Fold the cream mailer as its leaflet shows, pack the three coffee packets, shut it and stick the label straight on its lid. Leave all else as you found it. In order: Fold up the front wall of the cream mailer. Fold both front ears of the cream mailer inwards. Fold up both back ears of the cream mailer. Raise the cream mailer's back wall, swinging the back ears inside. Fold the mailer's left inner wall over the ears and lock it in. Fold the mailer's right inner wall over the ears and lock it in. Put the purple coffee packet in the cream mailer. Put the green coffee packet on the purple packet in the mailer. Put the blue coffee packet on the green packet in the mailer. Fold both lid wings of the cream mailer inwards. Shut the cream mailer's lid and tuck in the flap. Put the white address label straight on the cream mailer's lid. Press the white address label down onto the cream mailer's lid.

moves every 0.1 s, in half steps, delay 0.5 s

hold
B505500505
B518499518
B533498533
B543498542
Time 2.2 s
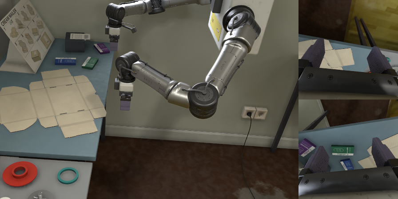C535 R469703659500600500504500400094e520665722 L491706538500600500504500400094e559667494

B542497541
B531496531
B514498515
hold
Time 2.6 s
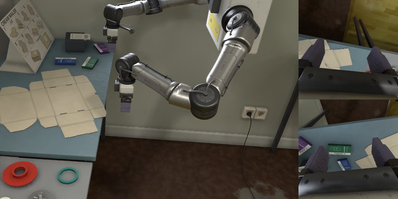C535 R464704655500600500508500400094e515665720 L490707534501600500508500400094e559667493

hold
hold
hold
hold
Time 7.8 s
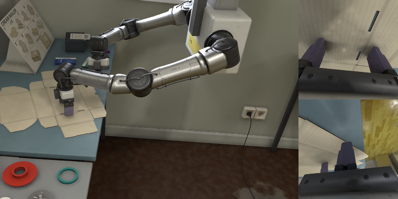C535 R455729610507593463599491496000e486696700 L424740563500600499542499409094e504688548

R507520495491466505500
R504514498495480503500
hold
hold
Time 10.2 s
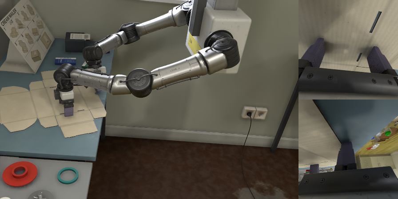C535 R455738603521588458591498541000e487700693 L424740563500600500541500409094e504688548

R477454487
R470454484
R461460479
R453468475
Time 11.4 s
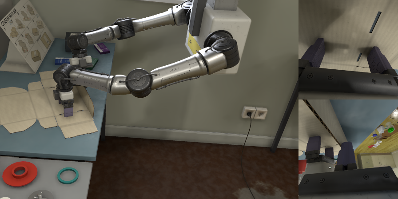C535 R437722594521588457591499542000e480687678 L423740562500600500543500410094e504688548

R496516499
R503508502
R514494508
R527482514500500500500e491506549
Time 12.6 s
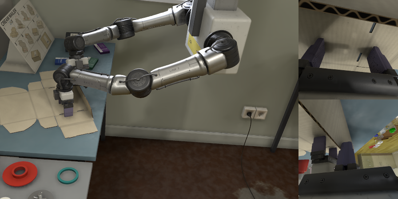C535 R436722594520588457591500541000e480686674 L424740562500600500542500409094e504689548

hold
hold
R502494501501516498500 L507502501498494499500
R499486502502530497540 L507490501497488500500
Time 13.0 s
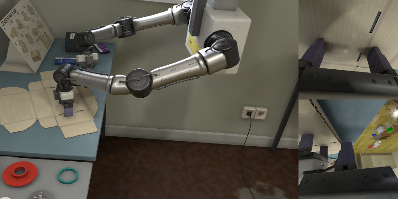C535 R446718598520588457591500541000e481688686 L424740562500600500542500409094e504689548

R496484505502536497540 L504478501496484502500
R493486505502538497540 L498468499498484503500
R489490507502538497540 L497466498498484503500
R490494510502538497540 L498468499496484502500e499486489
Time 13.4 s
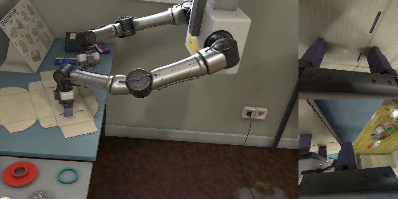C535 R447718599519588457592499540000e481689687 L424740562500600500542500409094e504689548

R489498514502536497540e501494518 L500470500496484502500e497484490
R488500516501536496537 L500470500496482502500
R485500516502538497500 L500470500496482502500
R485502516502536497500 L500470497496484502500
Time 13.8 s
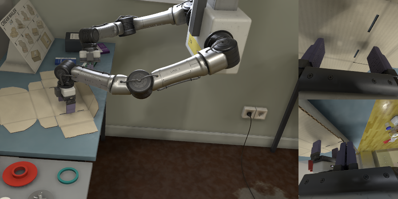C535 R446715600509589455599497513006e481688690 L424735562499600498553499415094e505688546

R485500516502536497500 L502472497498484503500
R486500517502536497500 L504474498498484503500
R486502517502538497500 L506476499497484500500
R485502519502538497500 L506476499497484500500
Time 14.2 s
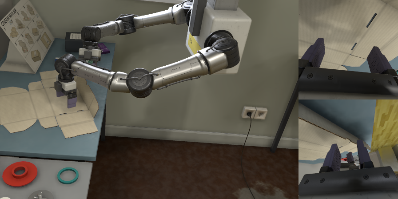C535 R443714603499589455599494485042e481688694 L424728563498600494564497423094e504686544

R486500517502536497500 L507480498496484502500
R486500517502536497500 L512482494496484502462
R486502517502536497500 L515484494496482502500
R486502517502538497500 L517486495498482503500
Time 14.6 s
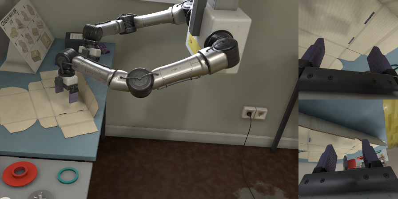C535 R440714606489590459591492458056e482688697 L425722562497600492573497431094e504684542

R487502520502538497500 L518490497498484503500
R487500520501536496500 L521492493496484502500
R488500518504536495500 L522494492497484500500
R486500517504538495500e497492498 L523496493497484500500
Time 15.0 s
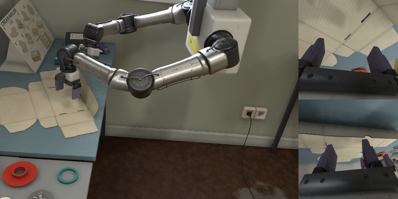C535 R437714610480591465575491435056e482688698 L427718561497599488581496441094e505684541

R486502517502538497500 L527498491496484502500e512504472
R487502520502536497500 L529500492496484502500e514496463
R488502518502536497500 L530500491497484500500e513492464
R489498517502536497500 L530500491499482502500e513494467
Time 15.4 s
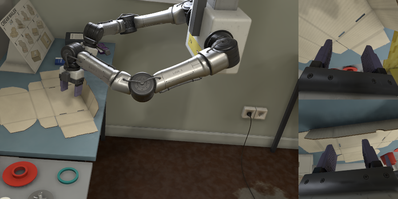C535 R434714615474593472554490416056e482689698 L431715560496599485588496452060e507686537

R488498518502536497500 L530500491498482503500e513494467
R488500518502538497500 L529502492496484502500e513490467
R488502518502538497500 L529502492497484500500e512486469
R488502518502536497500 L530500491497484500500e514488470
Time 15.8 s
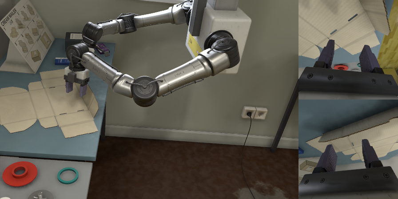C535 R431715619471594482528491404056e482688698 L437715558497598482593496463056e509687531

R488502518502536497500 L529500490496484502500e514484470
R489500520502536497500 L529500492498484503500e514484470
R489500520504536495500 L529500492499484502500e512482472
R491500518504538495500 L530500491497484500500e511480473
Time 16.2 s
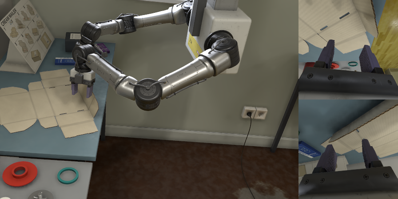C535 R429715623469595493499492400056e481688696 L444715557498598480597497476056e512686524

R489500517502538497500 L529500492496482502500e509476476
R489502517502536497500 L527502491496484502500e510480477
R491502518502536497500 L525508494499486502500e509486482
R492506517502536497500 L519514495499488502500e510492485
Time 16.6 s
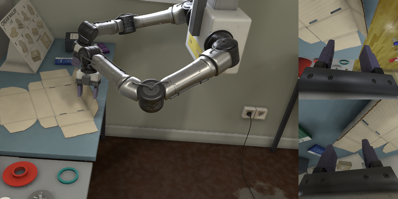C535 R426715627471596503472494404056e481687694 L450715555499597477599499488056e515682517

R492518514502528497500 L512518497e507498491
R494528511503518500500 L507522498e504500495
R498522506 L503516500e501500498
R500510503500502500500 Le500500500
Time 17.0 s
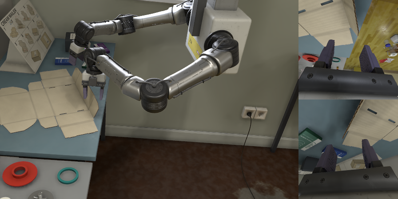C535 R424715631476596512446497416056e481687691 L457716553500597474600500500056e518678512

hold
hold
hold
hold
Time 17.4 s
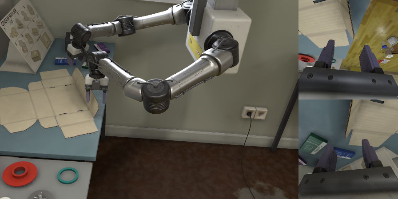C535 R422719633480596518431500427056e481688689 L459720552501597474600500504056e519677509

R498524499500498500500 L504524501501498498500
R497548498500496497500 L508548503501496498500
R501556498 L508554503498496499500
R503546500 L503546502
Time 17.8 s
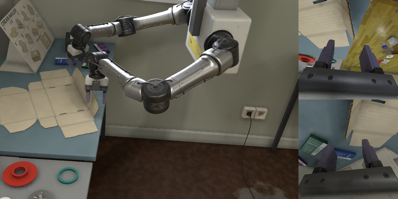C535 R422720634481596518431499427056e481688689 L459720552501597474600500504056e519677509

R500526500 L500528500
hold
hold
R500500500500500500495 L500498500502500501495
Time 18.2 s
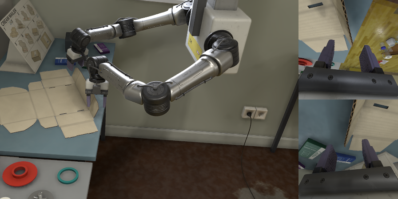C535 R422726633481597517432500426056e482690688 L460726553502597475600499506056e520680510

hold
hold
hold
R497500500500500500495 L500500500500500500495
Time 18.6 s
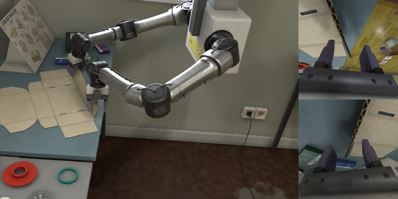C535 R422731633481597517433500426056e483693688 L460731553502596474600499506056e520683511

hold
R500500500499500502495 L500500500500500500495
hold
R500500500500500500495 L500500500500500500495
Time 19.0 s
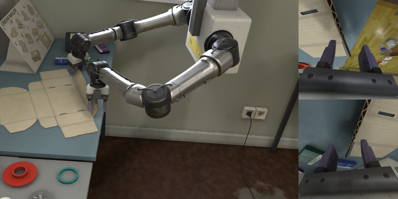C535 R422731633482597517433500426051e483693688 L460731553502597475600500506051e520683511

hold
R500498500500500500495 L500500500500500500495
L500500500
R500500500500500500495 L500500500500500500495
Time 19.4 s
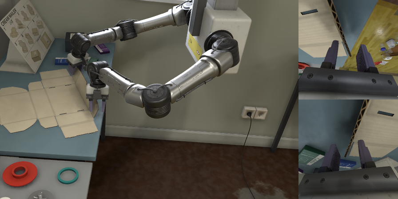C535 R422731633481597517433500426041e483693688 L460731553502597474600500506041e520683510

hold
R500500500500500500495 L500500500500500500495
hold
R502502501500500500495 L500500500500500500495
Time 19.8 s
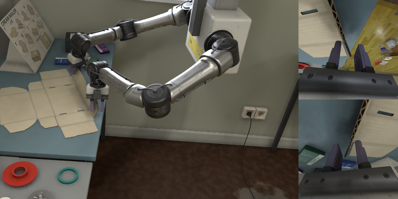C535 R422731633481597517433500426031e483693688 L460731553502597474600500506031e520683510

hold
R504508501501498498495 L503506502500502497495
hold
R507512501501498498495 L508510503501502498495
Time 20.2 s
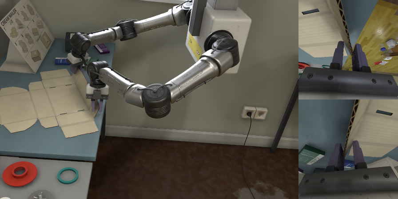C535 R422731633481597517432500426022e483693688 L460731553502597474600500506021e520683510

hold
R512514502502498497497 L509514505500502497497
hold
R506508502501498498497 L508510503501502498497
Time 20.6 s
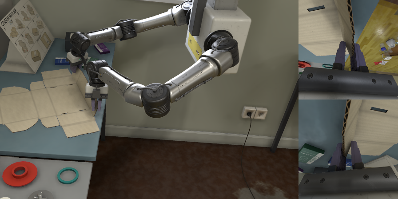C535 R421730633480597517432499427015e483693688 L459730552502597474600500507015e520682511

hold
R501506506501500498497 L505508497498500499497
hold
R501504506 L505506497
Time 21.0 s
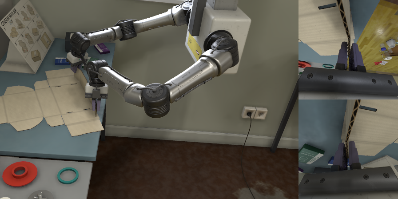C535 R421730633480597517432499427009e483693688 L459730553501597474600500507008e520682511

R501498506500500500505 L505500497498502499505
R501492506 L504494495
R499490504 L501492496
hold
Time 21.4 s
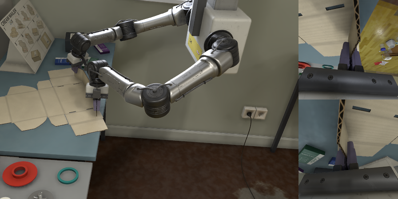C535 R422730633481597517432500426002e483693687 L460730553502597475600500507002e520683511

L501500496
hold
hold
hold
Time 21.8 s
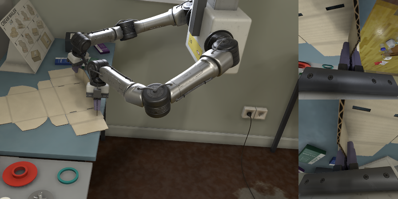C535 R422730633481597517432500427002e483693687 L460729553502597475600500506002e520682511

hold
R492500497500484500500 L492502497498514499500e496488499
R487502490500470500500 L485504496498528499500
R486500486500466500500 L480502497498534499500
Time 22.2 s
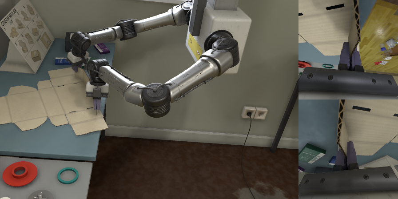C535 R422729633481597517432500427002e483693688 L460729553502597475600500506002e520682511

R488498486500466500500 L481502498498534499500
R491498485500464500500 L482500501498536499500
R492498484500464500500 L482502501498536499500
R495500483500466500500e496490499 L483502502498536499500
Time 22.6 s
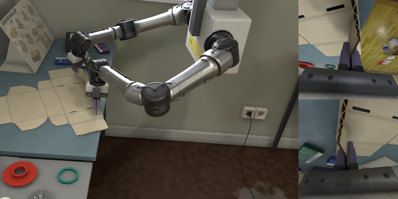C535 R421729632479597515440500420002e482692687 L458729553499597475600500497002e519680511

R497500482500466500500e496490499 L483502502497536500500
R499498482500466500500e497492500 L485500503499536502500
R502498481500466500500 L486500504498536499500
R505498481501468498500 L485500506498536499500
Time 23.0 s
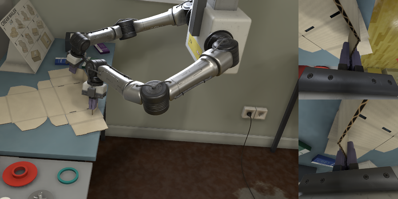C535 R419729628476597510459500409002e482691687 L455729554494597475597500474002e519680511

R505498481501468498500 L487502507500536500500
R506500479500468500500 L488500508499538502500
R509500479500468500500 L490500510497538500500
R513500480501468498500 L493502509498536499500
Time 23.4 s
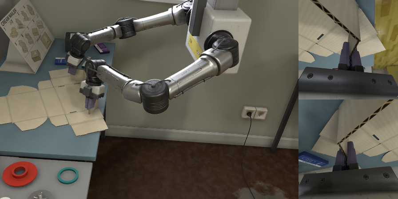C535 R419729624474597504483500402002e481690686 L451729555487597478587500451002e518678511

R515500478501468498500 L494502511500536500500
R517498478500468500500 L494500511499536502500e501492496
R519500479500470500500 L496500512497538500500e500490497
R519500479501472498500 L497500513498536499500e498492499
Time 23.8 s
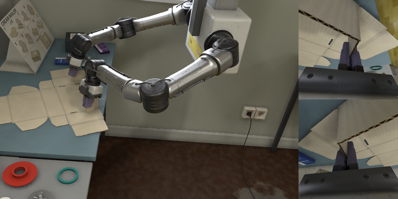C535 R420729620474596498506500400002e481689686 L448729557482597482570500429002e518678511

R519500479501472498500 L499500514500536500500
R522498479501470498500 L499500514500536500500
R525500479501470498500 L502500514500536500500
R526500480500472500500 L503500515497536500500
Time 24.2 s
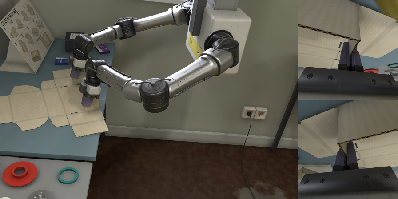C535 R424729615475596492530500405002e481690686 L447729559477597488548500412002e518677511

R526500480500472500500 L505500517499536502500
R526500480501472498500 L509500517500536500500
R528500481501472498500e497494498 L509502517500536500500
R531500481501472498500 L510500516500536500500
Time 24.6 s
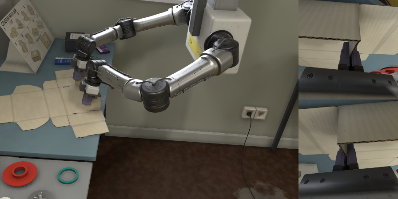C535 R428729611477597487551500414002e481690686 L447729562475597495522500402002e518676510

R529500482501474498500 L512500517500536500500
R532500482501472498500 L513500516498536499500
R533500481501472498500 L516500515500536500500e501492496
R532500482500474500500 L517500514500538500500
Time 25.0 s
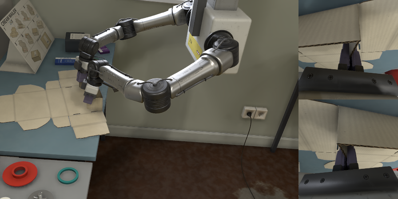C535 R434729607481596482568500427002e482691686 L448729565474597502493500400002e519676509

R534500483500474500500 L519500515499538502500
R535500485501472498500 L522500515500536500500
R535500485501472498500 L522502515498536499500
R535500485501474498500 L523500513498536499500
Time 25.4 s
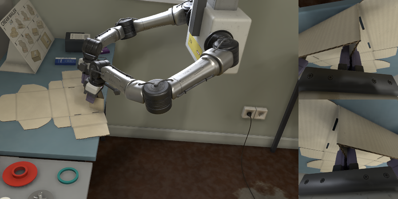C535 R440729604485597479583500444002e482690687 L451729568476597509465500406002e520676507

R535500485501474498500 L524500512500536500500
R535500485501472498500 L525502510500536500500
R536500487501474498500 L525502510500534500500
R533500488501480498500 L522500507500528500500
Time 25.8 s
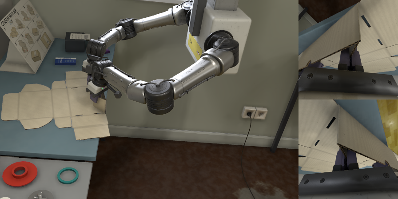C535 R447729600490597476593501463002e482691687 L455729570479597516439500420002e522674505

R530500488498482499500 L519500505500524500500
R526500487 L515500504500522500500
R524500486 L515500504500520500500
R521498486 L513500503500518500500
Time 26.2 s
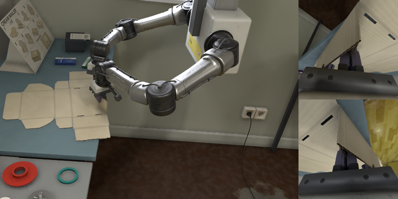C535 R454729598495597475598501482002e482691687 L461729571484596521420500440002e524675503

R518500487501490498500 L510500503500516500500e504494495
R512500489500500500500 L503502502500506500505e497492500
R505500491500508500500 L497500500500496500500
R498498493500514500500 L493500499500488500500
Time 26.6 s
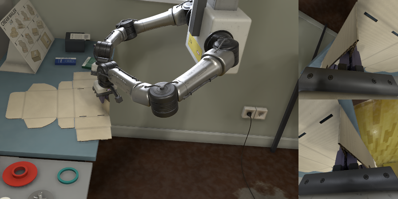C535 R459729597496597474599501486003e482692687 L464729571487597522414500449003e526674501

R495498493501520498500 L492500497500482500500
R497500495501528498500e499498492 L491500493500476500500
R498500496500534500500 L492500488500472500500
R496500499500536500500 L492500488500470500500
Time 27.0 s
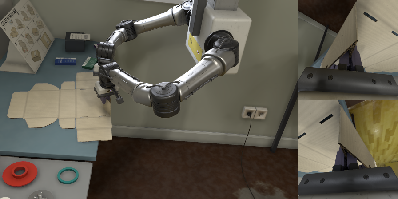C535 R461730596495597475598500482003e483693687 L466729569487597522413499450003e527673500

R494500501500536500500 L494500488500470500500
R494500501500536500500 L493500487500470500500
R495500503501536498500 L494500485500470500500
R496500505501536498500 L494500485500468500500
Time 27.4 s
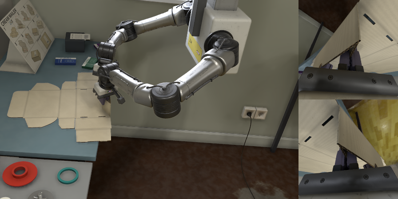C535 R460729596491597476594500466002e483693686 L464729567484597520421500439002e528673499

R497500508500536500500 L494500485500468500500
R495500509500536500500 L494500485500468500500
R495498509500536500500 L495500483500468500500
R495498509500536500500 L497500482500468500500
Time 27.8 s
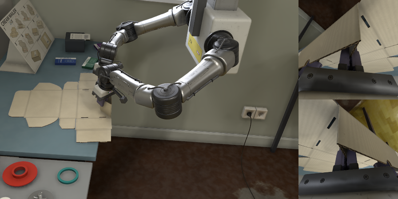C535 R459729596485597479582500443002e483695685 L463729563480597516435500424002e529674498

R494500511500536500500 L497500482500468500500
R494500513500534500500 L497502482500468500500
R496500515500534500522e502500501 L497502482500468500522e500496497
R496500515500534500500 L498500483500468500500
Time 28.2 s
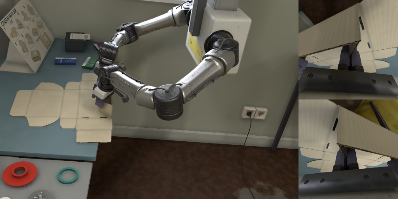C535 R458729599480597483566500424002e484696685 L462729560477597512453500411002e530674498

R495498516500534500500 L498500483500468500500
R498500516498534499500 L499500482500468500500
R498500516500530500500 L501500480500470500500
R497500510501518498500 L500500487500482500500
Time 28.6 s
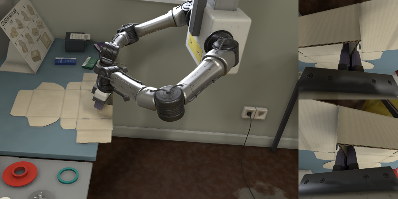C535 R457729601477597488545500411002e485698685 L461729556475597507474500403002e531675497

hold
R499500502500502500500
hold
R502502501
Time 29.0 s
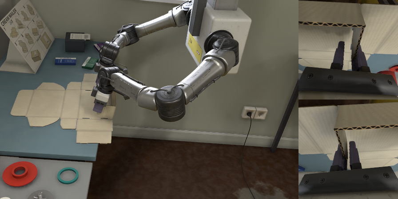C535 R457729605475597494522500402014e486699686 L461729552474597501497500400024e532674496

hold
hold
hold
hold
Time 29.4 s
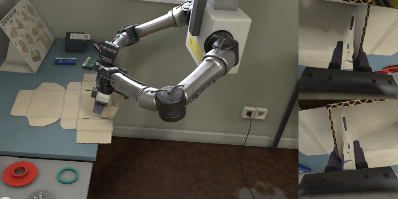C535 R456729606475597496516500401024e486699686 L461729551474597499502500400024e532674496

hold
R498500499
hold
hold
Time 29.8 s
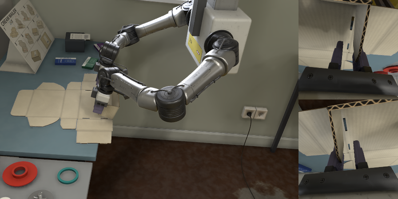C535 R456729606475597496516500401024e486699686 L461729551474597499502500400024e532674496

hold
R466492498500502503500 L467494497499498502500
R432488499499502504495 L433488488499496504495
R412494517499504504500 L417494470499496507500
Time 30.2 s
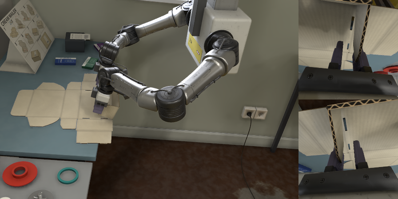C535 R456729605475597496516500401024e486699686 L461729551474597499502500400024e532674496

R413506538501504506500 L424506447499496507500
R425518555499504507500 L438518430499496504500e490500510
R433524564498504506495 L447524425501494506500e491502508
R437524563498504506500 L450524427499496507495
